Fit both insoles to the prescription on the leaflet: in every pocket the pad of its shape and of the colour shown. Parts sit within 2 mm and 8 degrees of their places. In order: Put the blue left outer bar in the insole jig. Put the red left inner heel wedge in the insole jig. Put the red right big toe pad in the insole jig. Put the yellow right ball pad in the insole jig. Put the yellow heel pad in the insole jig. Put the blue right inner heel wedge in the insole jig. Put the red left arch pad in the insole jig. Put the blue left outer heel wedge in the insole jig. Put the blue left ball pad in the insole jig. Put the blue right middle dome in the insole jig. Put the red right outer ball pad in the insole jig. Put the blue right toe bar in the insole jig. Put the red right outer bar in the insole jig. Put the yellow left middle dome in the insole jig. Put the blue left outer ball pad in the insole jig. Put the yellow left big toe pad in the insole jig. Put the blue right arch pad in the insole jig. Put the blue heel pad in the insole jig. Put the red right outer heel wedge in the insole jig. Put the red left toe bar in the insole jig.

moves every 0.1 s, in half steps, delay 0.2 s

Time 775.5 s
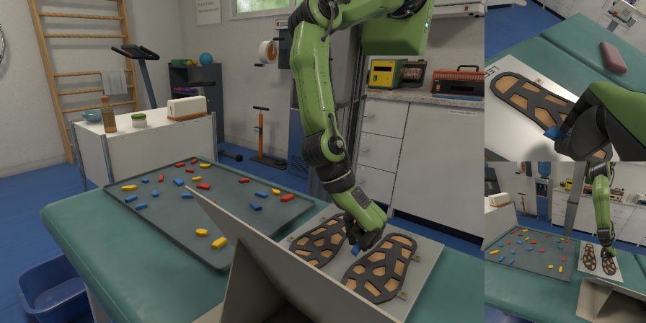C521 R566599382499599514576510436003t515535624i516559625m506545563r490543555e545488425

B503500528
B502500520
B501500511
R496500502499502498500
hold
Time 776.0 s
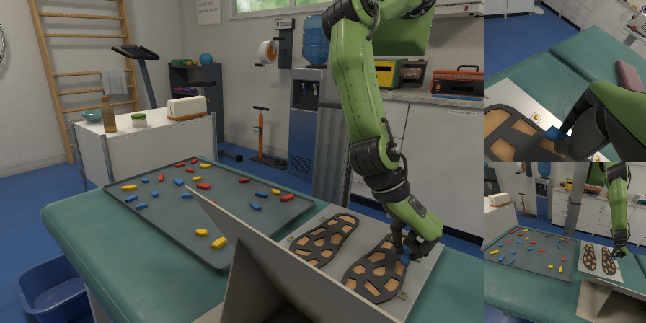C521 R584599376497599514583510445003t515535624i516559625m506545563r490543555e556488418

hold
hold
R488512504496502500500
R478522505489504501500
R482522505489502501500
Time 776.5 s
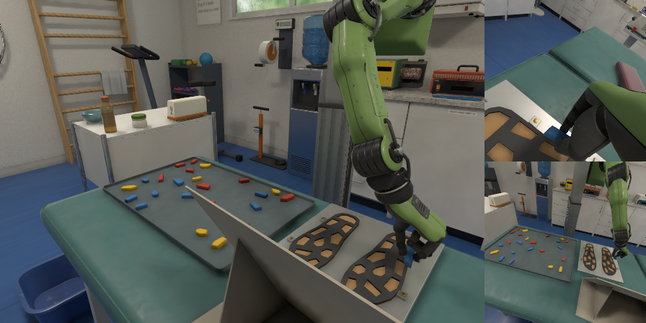C521 R584599376498599514583509444003t515535624i516559625m506545563r490543555e555490420

R493516504491500500500
R501512502493500499500
R503508501
R498506501497500499500
R498506501497500499500
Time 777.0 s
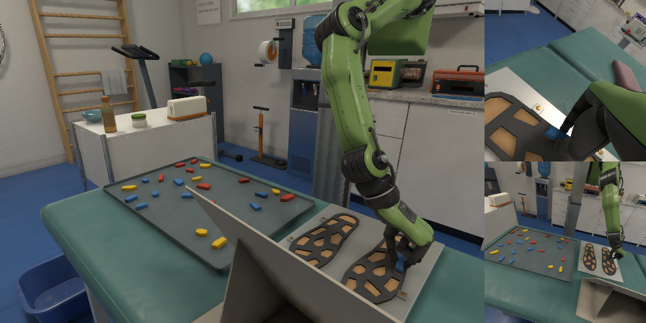C521 R581605377498600506582505443003t515535624i516559625m506545563r490543555e552495424

hold
Rt502511497
hold
hold
R500500500500500500500
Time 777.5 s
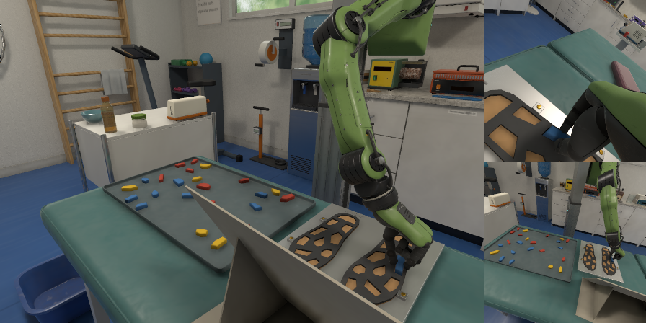C521 R580605377499600504582503443003t515534624i516558625m506545563r490543555e552496425

hold
hold
hold
R500500500t502513496
hold
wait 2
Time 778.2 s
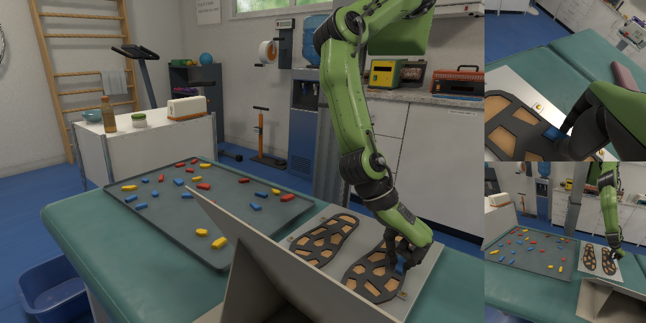C521 R580605376499600504582503443003t516534625i516558625m506545563r490543555e552496425

Rt501512496i501492497
Rt500506499i500496499
R501502502t500499500i500501500
Rt500498500i500502500
Rt500498500i500503500
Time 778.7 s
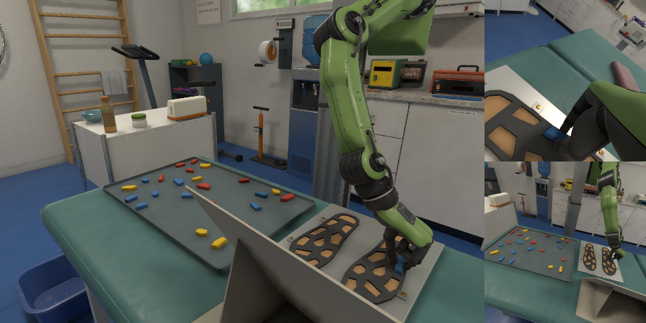C521 R580605376499600504582503443004t516532625i516558625m506545563r490543555e552496425

Rt500498499i499504500
Rt500498500
Ri499504501
Ri500501500
hold
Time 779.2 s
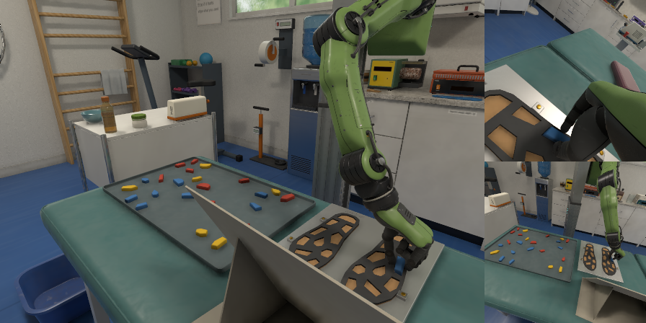C521 R580605376499600504582503443009t516530625i516562625m507545563r490543555e552496425

Rt501499500
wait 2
R501498502501500502500t501499500
R501494502503500501500
R500486500507498501500t499500500i500501500m500499503r500499503
R499476498512498501500t499501500r500497506
R491474478509506500500m500499507r500497506
R480474447503518501500t499501500m500500505r500498506
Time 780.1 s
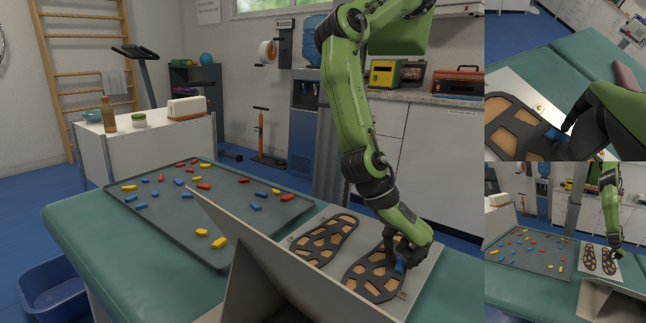C521 R580603377498600508582506443010t516529624i516563625m507544564r490543557e553492422

R467478431496528500500r500500505
R458490427488534499500m500500502
R459496438487532500500m500500502r500500502
R466496452488526499500i500500501m500500502
R480498470493516499500m500500502
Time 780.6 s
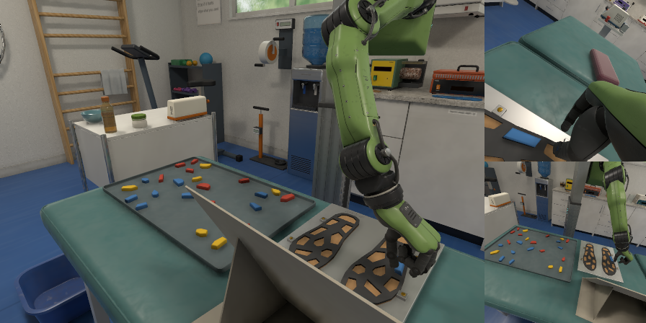C521 R573598361500600506568504427009t515530624i516563625m507544570r490541565e555494421

R494500488m500500502
R498500496498502501500
R500500500m500500502
hold
B500500497
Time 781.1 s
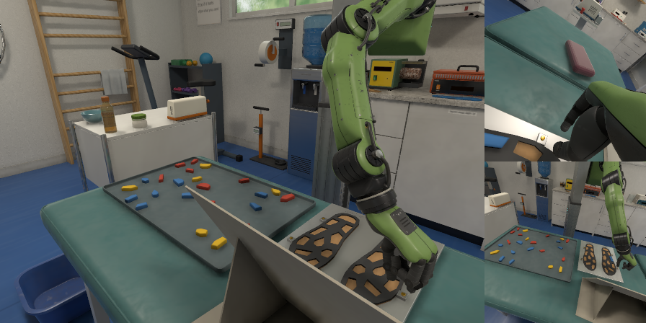C521 R569598356501600502560501420009t515530624i516563626m507544574r490540566e556496421

B500500489
B500500478
R498500501 B500500466
R496500502 B500500457
B500500448
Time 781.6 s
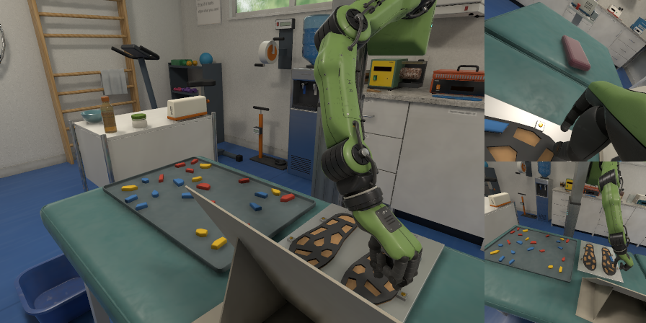C521 R559598359501600502555501416009t515530624i516563626m507544575r490540566e550496425

B500500440
R498500501 B500500434
B500500429
B500500426
B500500423
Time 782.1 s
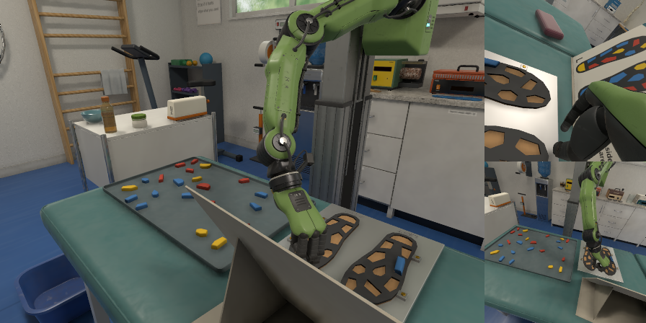C521 R522598378501600501534501406009t515530624i516563626m507544575r490540566e529496444

B500500422
B500500423
B500500427
B500500431
B500500436
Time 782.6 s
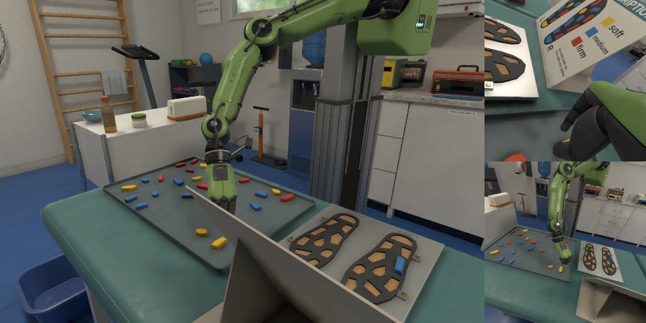C521 R484598413502600501505501400009t515530624i516563626m507544575r490540566e510496474

B500500443
B500500452
R502498499 B500500461
B500500471
R504498498 B500500481
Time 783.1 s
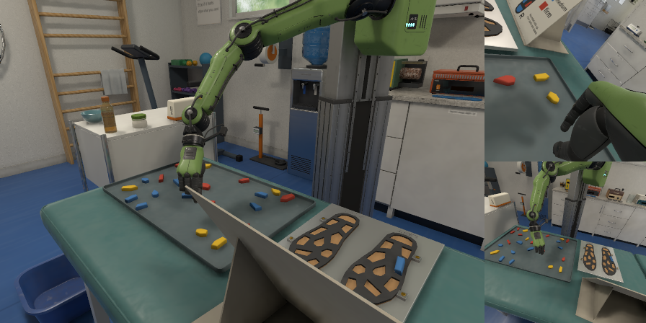C521 R464598443502600500485501401009t515530624i516563626m507544575r490540566e502496498

hold
R501500497
hold
hold
hold
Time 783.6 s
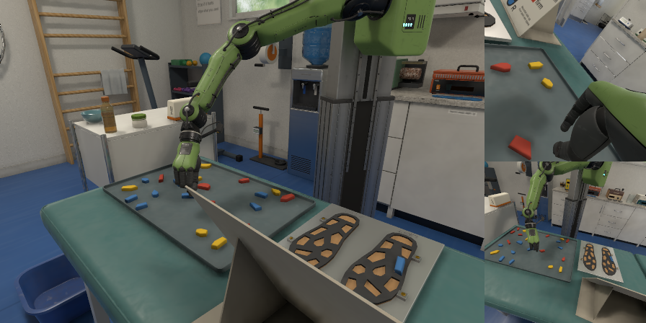C521 R462598448502600500481501402009t515530624i516563626m507544575r490540566e502496502

hold
R526514507504500498500t500495500i499505500
R548528516507500496500
R546528515
R532522510
R521518505
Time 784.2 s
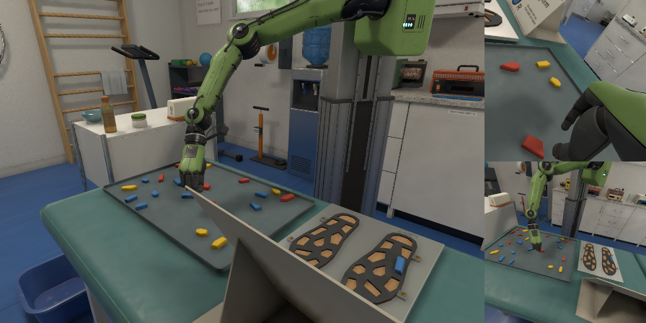C521 R469602450503600503481504402015t515526624i515567626m507544575r490540566e502496504

R513518503496500502500
R508518503495500503500
R504516503
R503512501497500504500
R503510501
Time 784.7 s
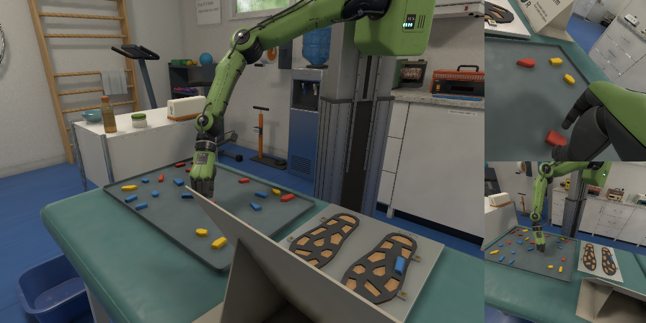C521 R473607451502600501481501402016t515525624i515568626m507544575r490540566e504501507

R500506500498500501500
R500502500
hold
hold
hold
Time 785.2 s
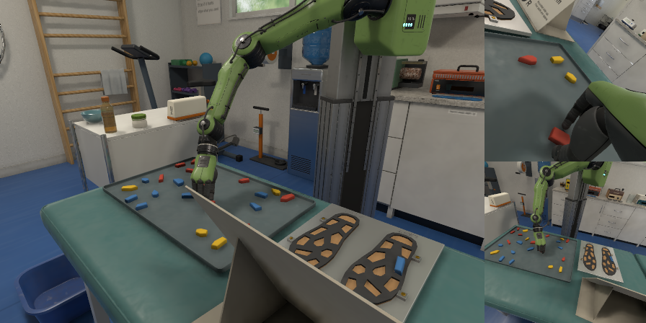C521 R473609451501600500481500402016t515525624i515568626m507544575r490540566e505503508

hold
hold
R498498501
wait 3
Rt500506500i501493500
hold
Ri501492500
Rt500505500i500493500
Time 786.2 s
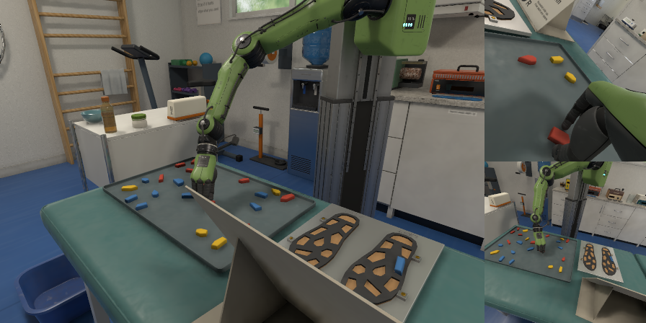C521 R473609451501600500481500402010t515529624i516563626m507544575r490540566e505503508

Rt500500499i500497499
Rt501505499i501494498m499500499
Rt501509497i502490496m500500497r500500497
Rt501513496i502489496
R502498499m500500497r500500497
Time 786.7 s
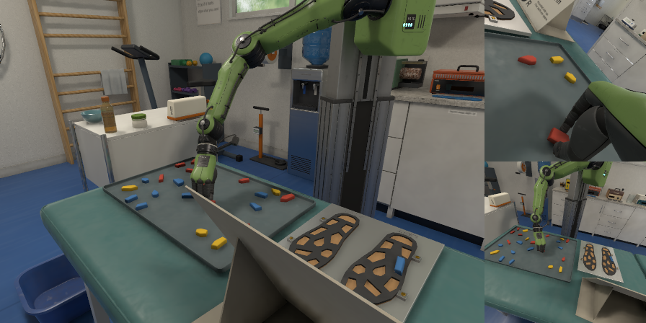C521 R473609451501600500481500402007t515530624i516559626m506544574r490540565e505503508

R502492499502500499500t501513497i502489497m500500497r500500497
R500484500505500497500t501512497m500500497r500500497
R500478500506500495500i501488496m500500497r500500497
R518470486508492494500
R552460466512478494500m500500497r500501497
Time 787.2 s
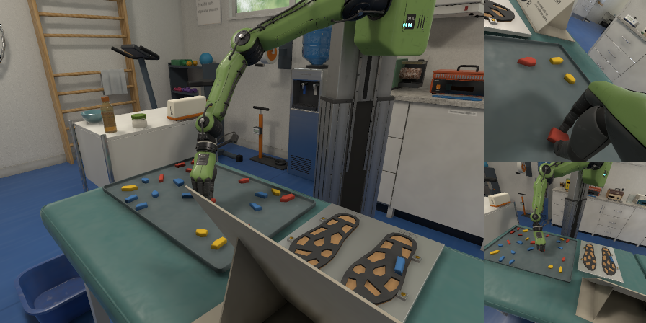C521 R473606451503600503481503402006t515531624i516559626m507544569r490540560e503499506

R582466458514470493500
R602482466512472496500
R609494480508474498500i502489496m500500497r500501498
R610498491504478500500
R597500497501482502500
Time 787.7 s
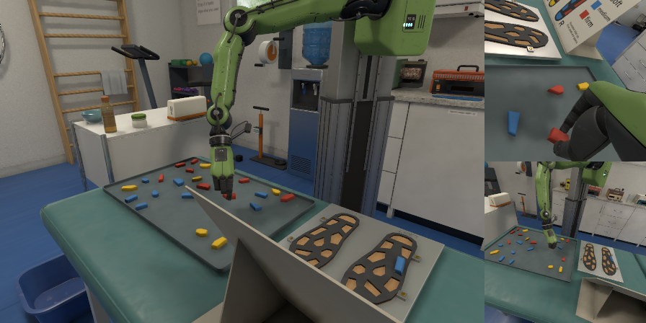C521 R495599443505599514505514401006t515531624i516559626m507544565r490541557e498485495

R577498501499486503500
R551498503500492500500
R521498502
hold
hold
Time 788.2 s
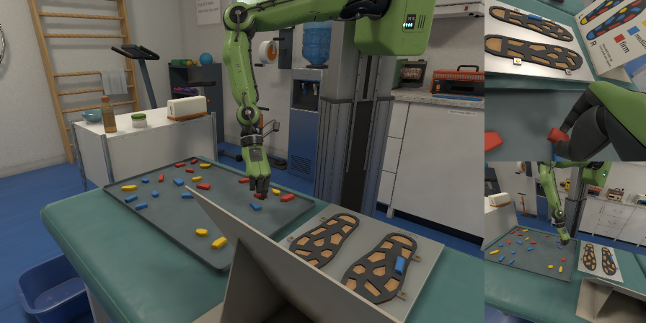C521 R513599443502599515515515402006t515531624i516559625m507544564r490542556e498485494

hold
hold
B500500503
B500500511
B500500524
R503500496 B500500538
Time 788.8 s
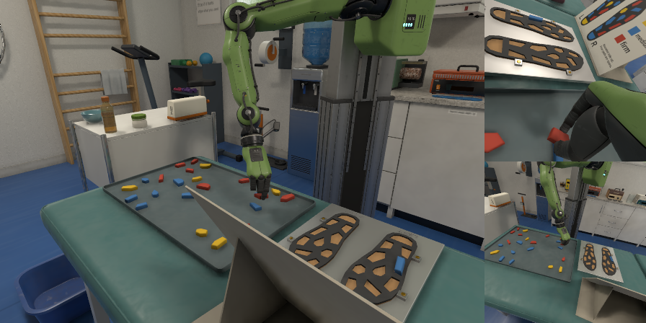C521 R513599443502599515516514402006t515531624i516559625m507544564r490542556e499485493

R503498496500498500500 B500500549
B500500558
B500500565
R503500501 B500500571
B500500574
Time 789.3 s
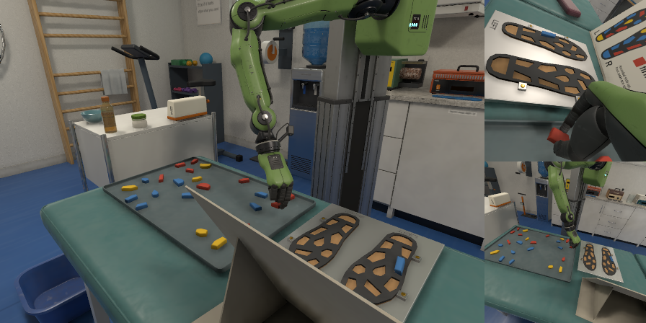C521 R529599425499599515533514407006t515531624i516559625m507544564r490542556e507484470

B500500574
B500500573
B500500570
B500500564
R500500500 B500500555
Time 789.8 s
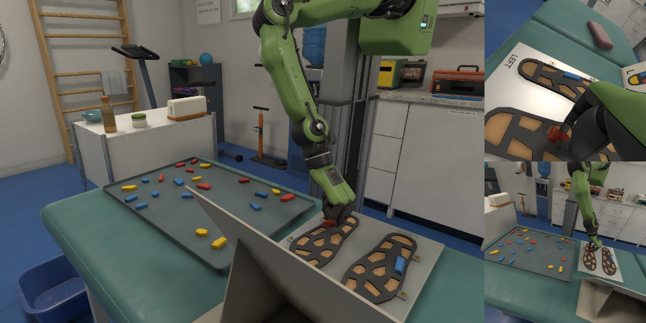C521 R560599404495599514558514420006t515531624i516559625m507544564r490542556e526484440

B500500545
R498500501 B500500534
B500500522
hold
R498502501
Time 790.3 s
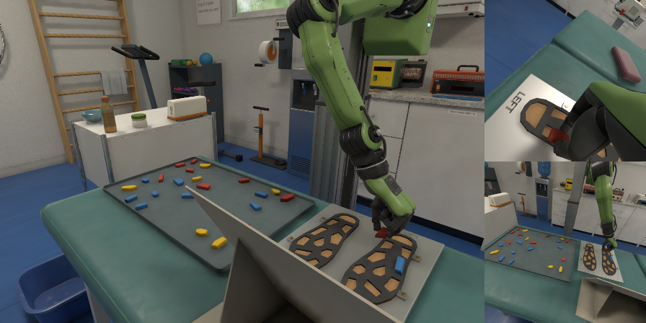C521 R582599395493599513571515431006t515531624i516559625m507544564r490542556e540484427

hold
R500500500
hold
hold
R500500500
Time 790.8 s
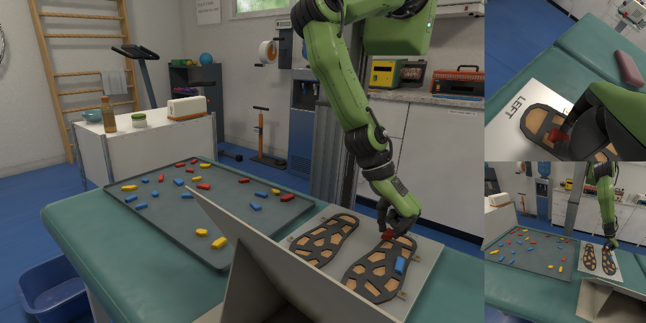C521 R582599395493599513572514432006t515531624i516559625m507544564r490542556e540485427

hold
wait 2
R500510500493500495500
R501522502486500491500
R502522504487500493500
R501518502491500496500
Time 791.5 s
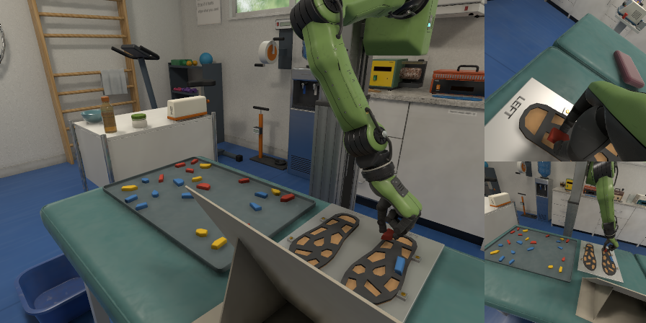C521 R582601394495599510572510431006t515531624i516559625m507544564r490542556e537490433

R501512502494500496500
R501508502
R500506500497502499500
R500506500497502499500
R500504500497500499500
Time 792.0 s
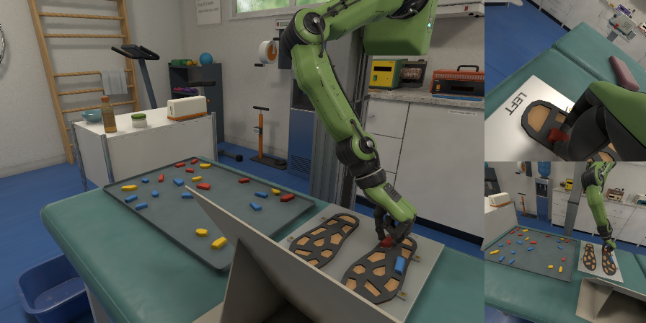C521 R583604395499600503572503431006t515531624i516559625m507544564r490542556e536496439

hold
hold
Rt501509498i501493498m500501499r500501500
Rt500503499i500498499m500500499
Rt500499500i500501500m500499500r500499500
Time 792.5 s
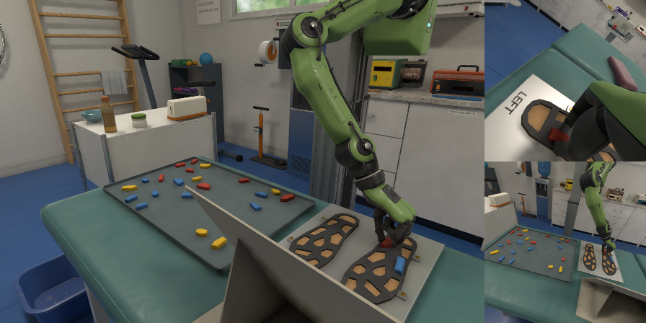C521 R583605395499600502572502431006t515531624i516558625m507544564r490542556e536497440

Rt500498500i500503500m500499501r500499500
Rt500498499i499504500
Rt500498499i499505500
Rt500498500
Rt500500501i499504501
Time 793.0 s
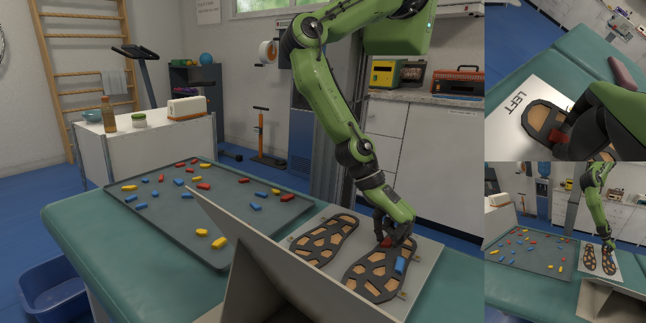C521 R583605395499600502572502431010t515527624i516560625m507544564r490542556e536497440

Rt500501500i500504501
hold
Ri500504501
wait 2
R501496502503500501500i499504501
R500490500505500502500
R499482498509500504500m500500502r500500502
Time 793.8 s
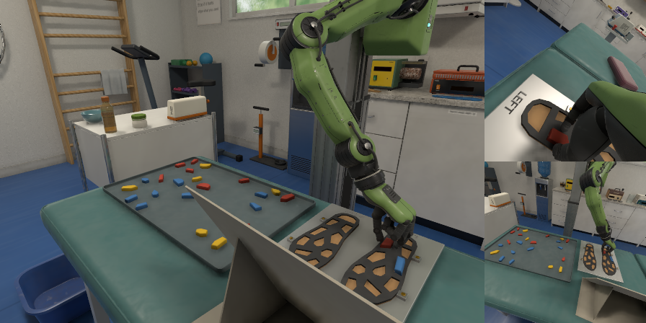C521 R583605395499600502572502431012t515527624i515565626m507544564r490542556e536497439

R502476499512498505500i500500499r500499505
R505476504513488503500m500500506r500500507
R505478506513478498500i500499500r500499506
R504482507512478496500r500499505
R503486505510484497500i500499500m500500502
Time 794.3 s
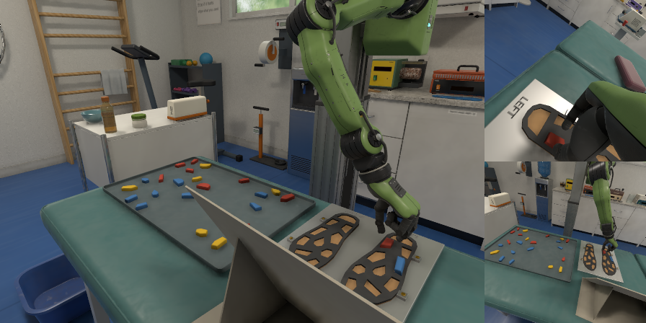C521 R583599396496599512578510438013t515527624i515567625m507543569r490541563e539486429

R502492504m499500502r500500502
R501498502502498499500
Rm500500502
Rm500500502
Rm500500502
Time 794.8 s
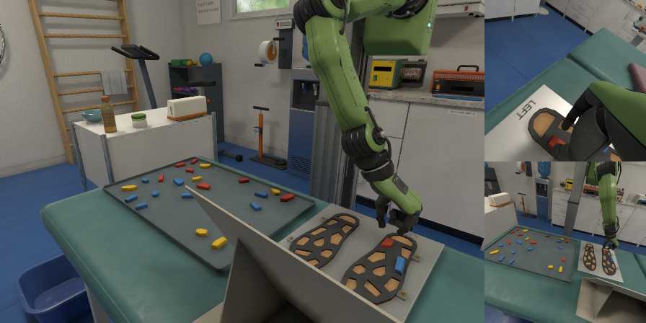C521 R584597397497599516582512444012t515527624i515566625m506543572r490540566e541483425

Rm500500502
R502500499
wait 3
B498500494
B495500484
R498500501 B491500471
B488500460
